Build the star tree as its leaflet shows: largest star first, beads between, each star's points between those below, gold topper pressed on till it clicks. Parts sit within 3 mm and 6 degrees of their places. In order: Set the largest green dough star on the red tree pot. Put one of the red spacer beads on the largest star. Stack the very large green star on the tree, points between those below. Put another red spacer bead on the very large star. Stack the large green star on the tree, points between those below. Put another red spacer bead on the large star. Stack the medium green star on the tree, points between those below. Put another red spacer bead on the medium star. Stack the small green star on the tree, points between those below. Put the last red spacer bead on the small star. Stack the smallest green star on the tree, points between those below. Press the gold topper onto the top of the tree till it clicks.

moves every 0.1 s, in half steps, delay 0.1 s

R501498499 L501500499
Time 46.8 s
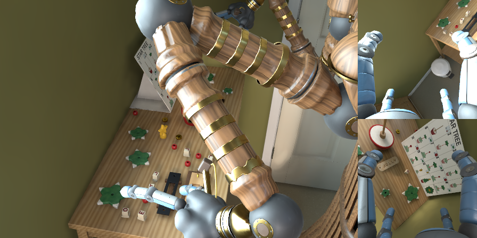C538 R544687643435576497485491598195t500390679i609500679m500609679r391500679e647710602 L487668378434562542547491588195t500610679i610500679m500390679r390500679e491572427

hold
hold
Re497498494 L503500497e497500500
Le495498497
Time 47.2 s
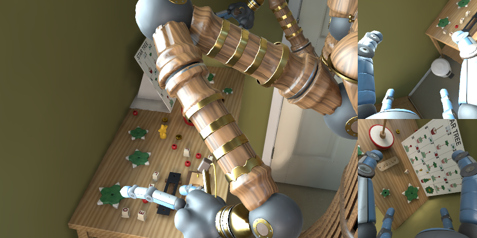C538 R544687643435576497485491598195t500390679i609500679m500609679r391500679e647710601 L487668378434563542547491588195t500610679i610500679m500390679r390500679e491572427

R503500497
Re499494490 Le495498497
Re498490486 Le492496497
Re498488483 Le490496495
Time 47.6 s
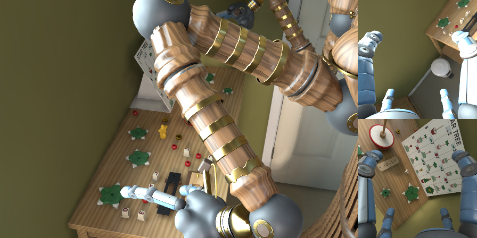C538 R544688643435576497485491598195t500390679i609500679m500609679r391500679e647709599 L487668378434562542547491588195t500610679i610500679m500390679r390500679e489571425

Re498490483 Le490496495
Re497488481 Le490494492
Re495486480 Le490494492
Re496484477 Le489494494
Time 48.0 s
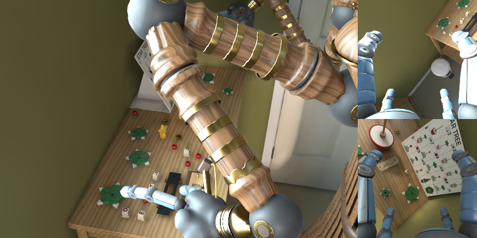C538 R544688643435576497485491598195t500390679i609500679m500609679r391500679e646706594 L487668378434562542548491588195t500610679i610500679m500390679r390500679e487570423

R501500499e497482476 L501502499e488494492
Re496482474 Le489494491
Re494480473 Le489494491
Re493478471 Le489492491
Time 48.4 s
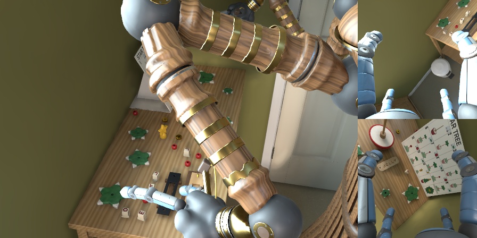C538 R544688643435576497485491598195t500390679i609500679m500609679r391500679e646702588 L487668378434562542548491587195t500610679i610500679m500390679r390500679e485568420

Re493476471 Le489492491
Re493476471 Le489492491
Re493474471 Le490492492
Re493474471 Le490492492
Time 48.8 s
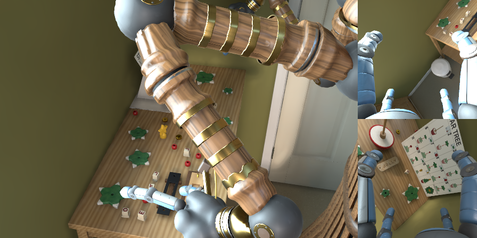C538 R544688642435576497485491598195t500390679i609500679m500609679r391500679e645698583 L487668378434562542548491587195t500610679i610500679m500390679r390500679e483567418

Re492474473 Le490492492
Re492474473 Le493492493
Re492472473 Le493492493
Re492470473 Le493492493
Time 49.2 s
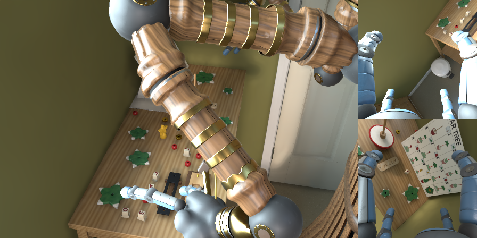C538 R544688642435576497485491598195t500390679i609500679m500609679r391500679e643693576 L487668378434562542548491587195t500610679i610500679m500390679r390500679e481566415

Re490470474 Le495492494
Re491470475 Le495492494
Re491470475 Le495492494
Re490468477 Le496490493
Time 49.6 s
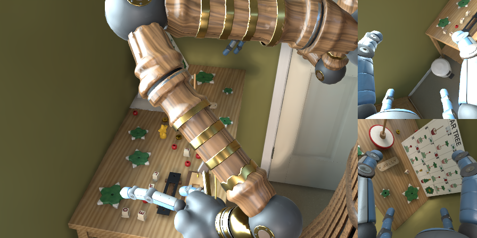C538 R544688643435576497485491598195t500390679i609500679m500609679r391500679e641685568 L487668378434562542548491587195t500610679i610500679m500390679r390500679e480564412

Re489468475 Le497490494
Re490466477 Le497490494
Re490466477 L504498499e497490494
Re490466480 Le497490494
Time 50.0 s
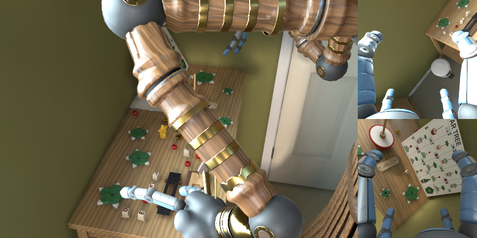C538 R544688643434575497485491598195t500390679i609500679m500609679r391500679e638677563 L487668378434562542548491587195t500610679i610500679m500390679r390500679e479562409

Re490466480 Le499490496
R503498500e490464482 Le499488496
Re490464482 Le500488494
Re491464484 Le500488494
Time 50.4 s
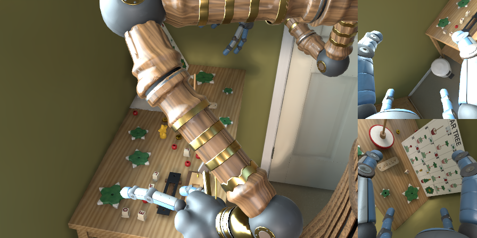C538 R544688642435576497485491598195t500390679i609500679m500609679r391500679e636670558 L487668378434562542548491587195t500610679i610500679m500390679r390500679e479560407

Re492464485 Le500488494
Re492468488 Le500488497
Re493474490 Le501490499
R503496500e496478493 L503498500e500492500
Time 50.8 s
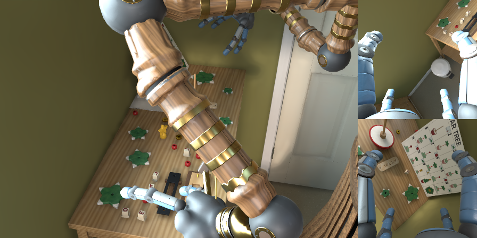C538 R544688642435576497485491598195t500390679i609500679m500609679r391500679e634664555 L487669378434562542548491587195t500610679i610500679m500390679r390500679e479558406

Re496480496 L503496500e500492500
Re497482497 Le500492500
Re497484497 Le501494501
hold
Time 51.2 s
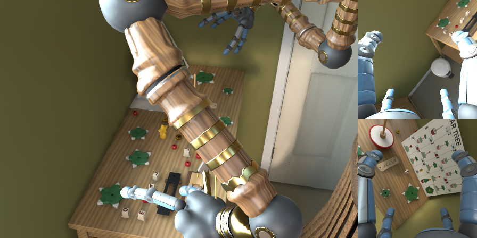C538 R544687642435576497485491598195t500390679i609500679m500609679r391500679e633660553 L487668378434562542548491587195t500610679i610500679m500390679r390500679e480557405

Re500490500 Le501494501
L503496500
hold
hold
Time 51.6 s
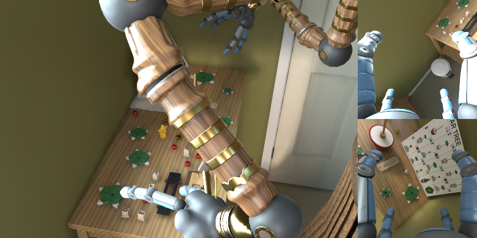C538 R544687642435576497485491598195t500390679i609500679m500609679r391500679e633658552 L487668378434563542547491588195t500610679i610500679m500390679r390500679e480557405

hold
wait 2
R500498497
R500498494 B500498499
R498498491 B501496498
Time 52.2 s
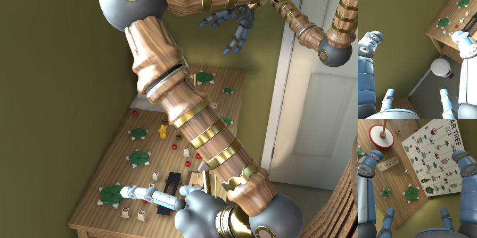C538 R544687642435576497485491598195t500390679i609500679m500609679r391500679e633658552 L487668378434563542548491587195t500610679i610500679m500390679r390500679e480556405

R496500490 B501495498
R492500485500498500500 B501494498
R491500481 B501492497
R490498477500498500500 L503498500 B502491496
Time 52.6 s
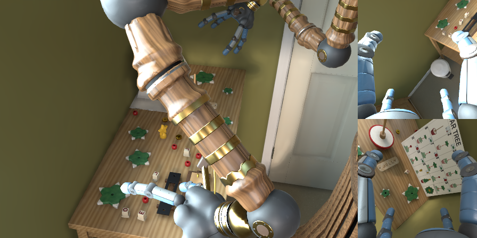C538 R544687642435576498485490598195t500390679i609500679m500609679r391500679e632658552 L487668382435563543548491587195t500610679i610500679m500390679r390500679e480556409

R490500474 B502490495
R487500471500498500500 B502489495
R486498470 B502488495
R485500468500496500500 B502487495
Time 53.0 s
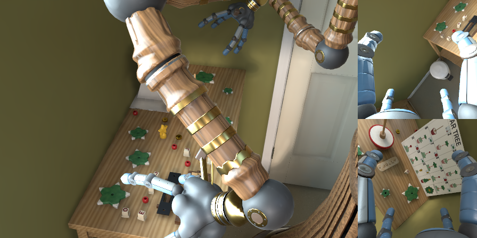C538 R544687642435576498486490598195t500390679i609500679m500609679r391500679e629659550 L486668389435563544549491586195t500610679i610500679m500390679r390500679e480556416

R482500465 B502486494
R481500464 B502485493
R482500462499498501500 B502485493
R482498462500496500500e475496469 B503484493
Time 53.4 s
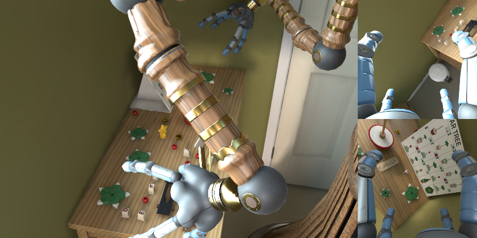C538 R544687642434575498486490598195t500390679i609500679m500609679r391500679e626659549 L486668398436563545551491585195t500610679i610500679m500390679r390500679e480556425

R481498461499496499500e473494467 B503484493
R479500459e473496467 B503484493
R479500459500496500500 B502484493
R479498459 B502484493
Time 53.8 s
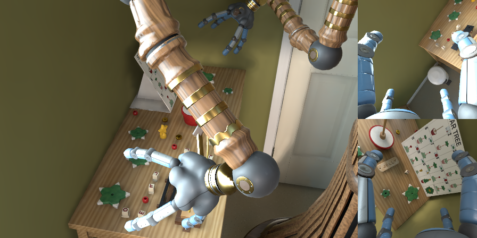C538 R544687642435576498485490598195t500390679i609500679m500609679r391500679e623658548 L485668408437563546553491584195t500610679i610500679m500390679r390500679e480556436

R481500461 B503484493
R482500459500496500500 B503484493
R482500462 B502484494
R482500465e482492474 B502485494
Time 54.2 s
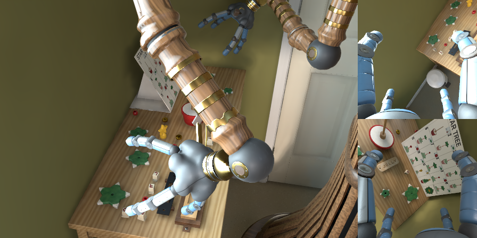C538 R544687642435576498485490598195t500390679i609500679m500609679r391500679e621657547 L485668418438563548555491583195t500610679i610500679m500390679r390500679e481556446

R483498467499498501500e483492475 B503486494
R485498468500496500500e487494479 B502487494
R486500470e490494480 B502488495
R489500472e491494481 B502489495
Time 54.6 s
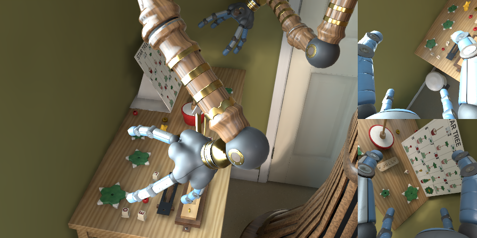C538 R544687642435576498485490598195t500390679i609500679m500609679r391500679e620655546 L486668427439563549556491582195t500610679i610500679m500390679r390500679e481556454

R489498475499498501500e494494484 B502490496
R490498480e495496488 B501492496
R492500483e496496490 B501493497
R495500486e496498493 B501494497
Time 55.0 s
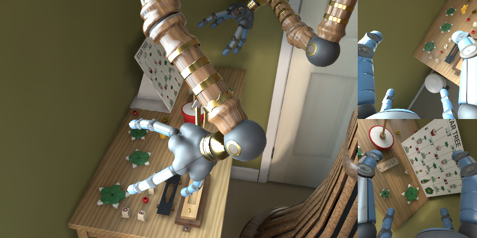C538 R543687642434575497485491598195t500390679i609500679m500609679r391500679e620653546 L486668432440563549557491582195t500610679i610500679m500390679r390500679e482556460

R498498489500498500500e497498497 B501495498
R499498493 B501497499
hold
R501500499
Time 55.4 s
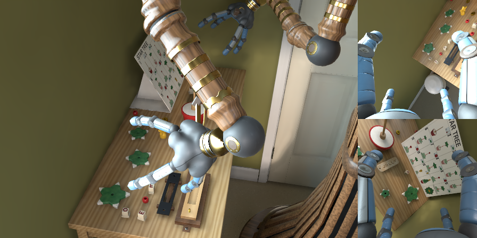C538 R543687642434575497485491598195t500390679i609500679m500609679r391500679e620653546 L486668434440563550557491581195t500610679i610500679m500390679r390500679e482556462

hold
hold
hold
hold
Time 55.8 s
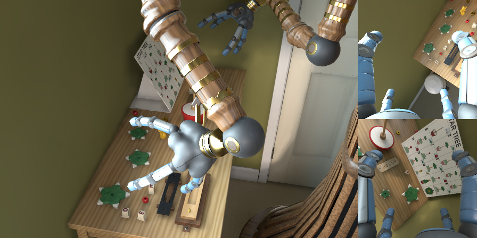C538 R543687641434575497485491598195t500390679i609500679m500609679r391500679e620653546 L486668434440563550557491581195t500610679i610500679m500390679r390500679e482556462

hold
Ri505500498r495500498
Ri517500492r483500492
Ri522500489r478500489
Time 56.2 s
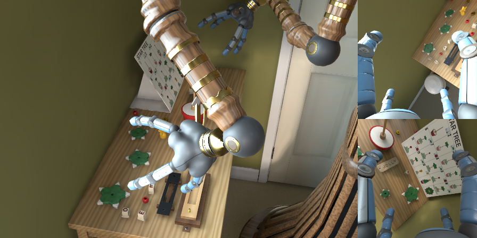C538 R543687642434575497485491598195t500390679i615500677m500609679r385500677e620653546 L486668434440563550557491581195t500610679i610500679m500390679r390500679e482556462

Ri524500487r476500487
Ri517500489r483500489
Ri514500490r486500490
Ri509500492r491500492
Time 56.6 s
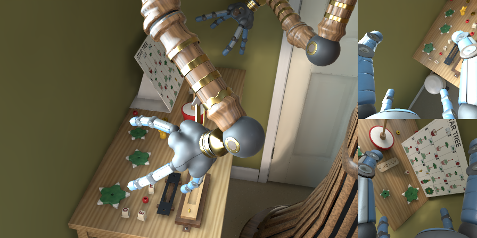C538 R543687642434575497485491598195t500390679i640500663m500609679r360500663e620653546 L486668434440563550557491581195t500610679i610500679m500390679r390500679e482556462

Ri506500495r494500495
R503498500t500502500m500498500
R503488503t500508500m500492500e515506511
R501474504499504499500t500512500m500488500e531512523
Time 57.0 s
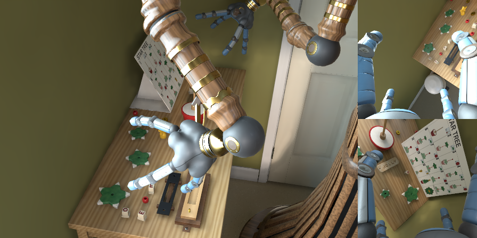C538 R543687642434575497485491598195t500392679i646500657m500608679r354500657e620653546 L486668434440563550557491581195t500610679i610500679m500390679r390500679e482556462

R498470515496512496500t500511500m500489500e538516536
R494472527493520493500t500508500m500489500e538518549
R490490536493526490500t500506500m500489500e540516556
R486510542493530490500t500505500m500489500e538514560
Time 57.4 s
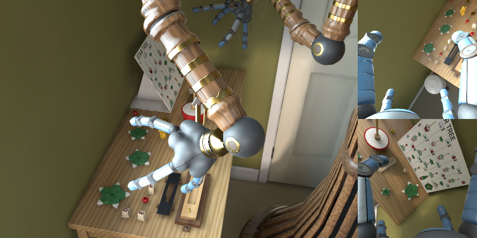C538 R542681646438579502496494600168t500405679i646500658m500593679r354500658e627656553 L486668434440563550557491581195t500610679i610500679m500390679r390500679e482556462

R486526542493532490500t500506500m500489500
R487534539493530490500t500507500m500489500
R490540536492530491500t500508500m500489500
R490544533492532491500t500508500m500489500
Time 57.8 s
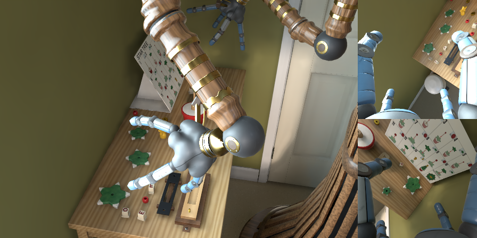C538 R538689656448585511522501598144t500415679i646500658m500578679r354500658e634659568 L486668434440563550557491581195t500610679i610500679m500390679r390500679e482556462

R490544531491532490500t500508500m500489500
R491544529489532491500t500508500m500488500
R493544528488530492500t500508500m500488500
R493544525488530492500t500508500m500488500
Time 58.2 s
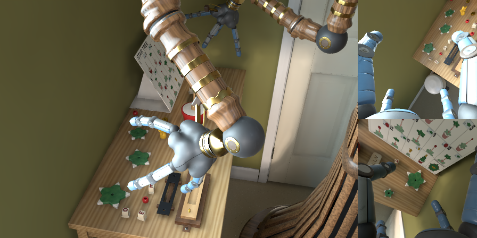C538 R535699662459590515545506589120t500425679i646500658m500564679r354500658e641658584 L486668434440563550557491581195t500610679i610500679m500390679r390500679e482556462

R492544524486530491500t500509500m500488500
R492544521486530491500t500511500m500494500
R493544519486530491500t500512500m500494500e500480578
R493546517486530491500t500512500e491480570
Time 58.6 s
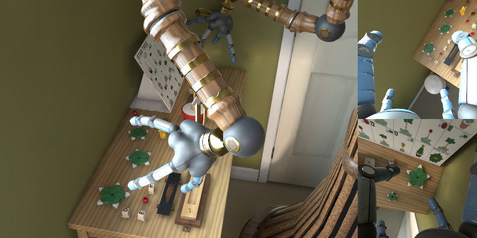C538 R534708666468594515563509577099t500436679i646500658m500555679r354500658e643656597 L486668434440563550557491581195t500610679i610500679m500390679r390500679e482556462

R495548518489530491500t500502499m500496499e481480560
R495550515489530491500t500510497i497500503m500484495r503500503
R498550513488530489500t500505500i500500499m500500499r500500499
R497550511488530489500t500507499i499500501m500493498r501500501
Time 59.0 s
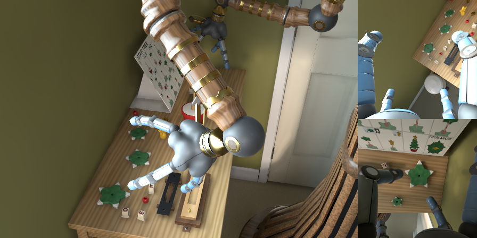C538 R532721670481598511582509556076t500448678i645500659m500544676r355500659e638651613 L486668434440563550557491581195t500610679i610500679m500390679r390500679e482556462

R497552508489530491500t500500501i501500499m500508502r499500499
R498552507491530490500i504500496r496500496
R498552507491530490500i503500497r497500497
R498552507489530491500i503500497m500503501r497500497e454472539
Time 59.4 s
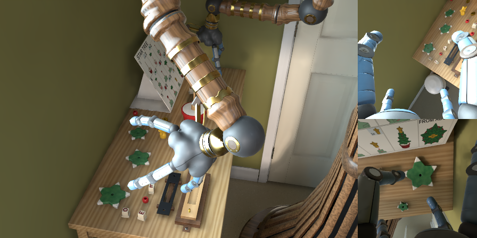C538 R531733672492599506594505534083t500448678i644500660m500551678r356500660e629647620 L486668434440563550557491581195t500610679i610500679m500390679r390500679e482556462

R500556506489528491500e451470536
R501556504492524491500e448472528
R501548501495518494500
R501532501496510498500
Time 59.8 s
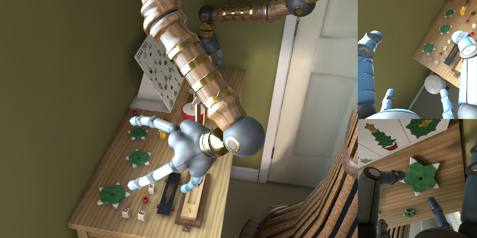C538 R531746673500600500599500516084t500448678i643500660m500552679r357500660e619641626 L486668434440563550557491581195t500610679i610500679m500390679r390500679e482556462

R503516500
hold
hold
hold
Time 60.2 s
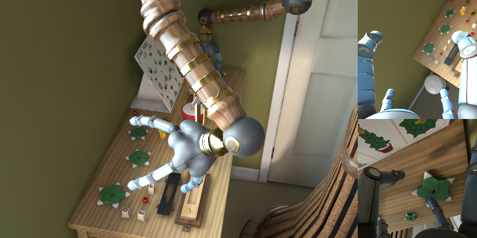C538 R531748673500600500599500514084t500448678i643500660m500552679r357500660e617641626 L486668434440563550557491581195t500610679i610500679m500390679r390500679e482556462

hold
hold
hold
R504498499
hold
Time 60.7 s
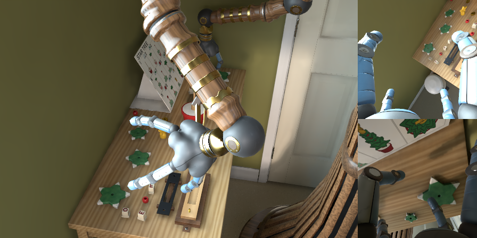C538 R531748673500600500599500515084t500448678i643500660m500552679r357500660e618641626 L486668434440563550557491581195t500610679i610500679m500390679r390500679e482556462

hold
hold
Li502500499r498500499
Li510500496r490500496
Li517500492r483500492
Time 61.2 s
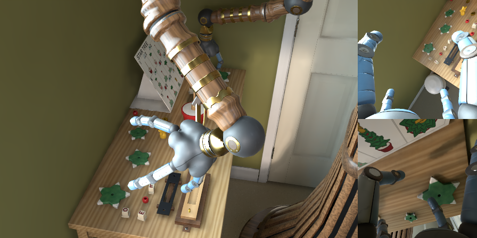C538 R531748673500600500599500515084t500448678i643500660m500552679r357500660e618641626 L486668434440563550557491581195t500610679i610500679m500390679r390500679e482556462

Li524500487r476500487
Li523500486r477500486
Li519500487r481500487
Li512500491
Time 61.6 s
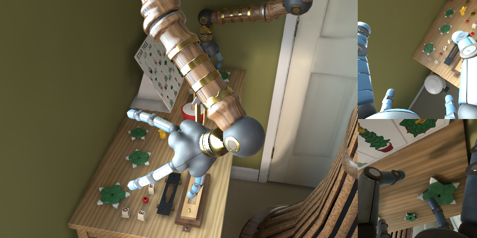C538 R531748673500600500599500515084t500448678i643500660m500552679r357500660e618641626 L486668434440563550557491581195t500610679i637500665m500390679r363500665e482556462

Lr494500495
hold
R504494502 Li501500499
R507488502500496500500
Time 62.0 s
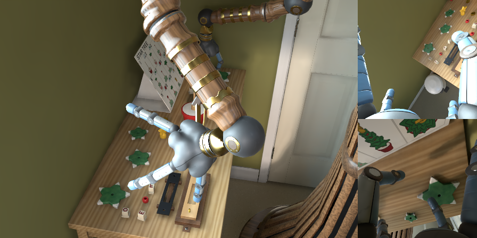C538 R531748673500600500599500515084t500448678i643500660m500552679r357500660e618641626 L486668434440563550557491581195t500610679i645500658m500390679r355500658e482556462

R512482505500488500500
R522480510500476500500
R532482517500470500500
R537488520500466500500
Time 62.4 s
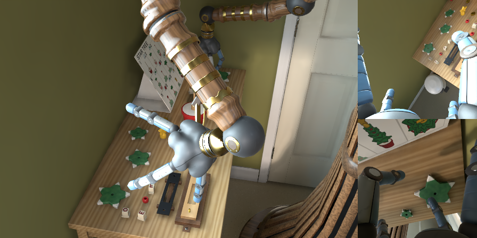C538 R534745674500600500597500524084t500448678i643500660m500552679r357500660e621642626 L486668434440563550557491581195t500610679i646500658m500390679r355500658e482556462

R538494522500464500500
R541500522501464499500e521496514
R540504521501466499500e519494515
R537510520500468500500e513494515
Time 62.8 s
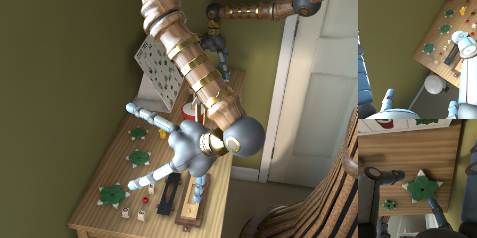C538 R543743680500600501585500552084t500448678i643500660m500552679r357500660e629642627 L486668434440563550557491581195t500610679i646500658m500390679r355500658e482556462

R527514516500474500500e505496512
R519516510500484500500
R510512502500492500500
R503504500500496500500
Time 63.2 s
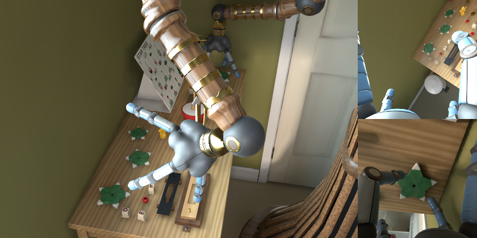C538 R548747683500600500575500566084t500448678i643500660m500552679r357500660e631642628 L486668434440563550557491581195t500610679i646500658m500390679r355500658e482556462

hold
R503498500
hold
R503502500 Lt500495500m500505500
R501510499 Lt500489500m500511500
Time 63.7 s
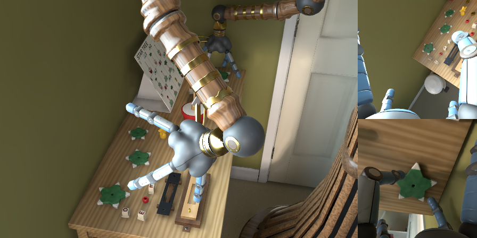C538 R548747683500600500574500567084t500448678i643500660m500552679r357500660e631642628 L486668434440563550557491581195t500610679i646500658m500390679r355500658e482556462

R501520499 Lt500488500m500512500
R501528499 Lt500491500m500511500
R503530500 Lt500494500m500511500
R503522500 Lt500495500m500511500
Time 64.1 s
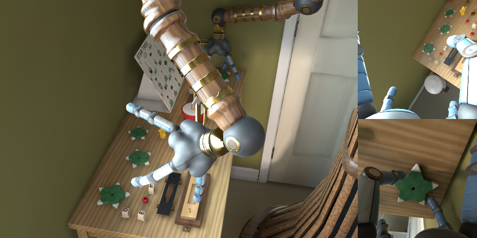C538 R548753683500600500574500567084t500448678i643500660m500552679r357500660e627641629 L486668434440563550557491581171t500596679i646500658m500405679r355500658e482556462

R503512500 Lt500495500m500511500
Lt500493500m500511500
R503504497 Lt500492500m500511500
Lt500492500m500511500
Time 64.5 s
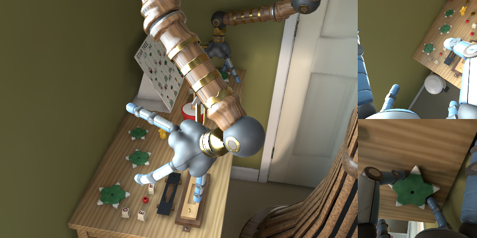C538 R548755683500600501575500567084t500448678i643500660m499552679r357500660e626641629 L486668434440563550557491581150t500588679i646500658m500418679r355500658e482556462

Lt500492500m500512500
Rt500500501 Lt500492500m500512500
Rm501500501 Lt500492500m500512500
L504496502t500492500m500512500
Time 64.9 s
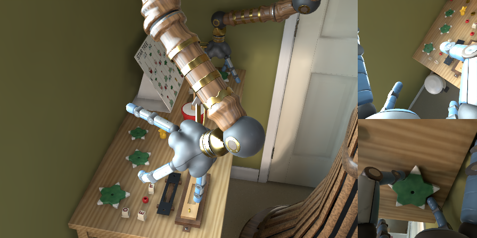C538 R548755683500600501574500567083t500449679i643500660m499552679r357500660e626641629 L486668434440563550557491581126t500578679i646500658m500432679r355500658e482556462

Rm502500501 L506496500t500492500m500512500
Lt500490500m500512500
Lt500489500m500512500
Lt500488500m500506500
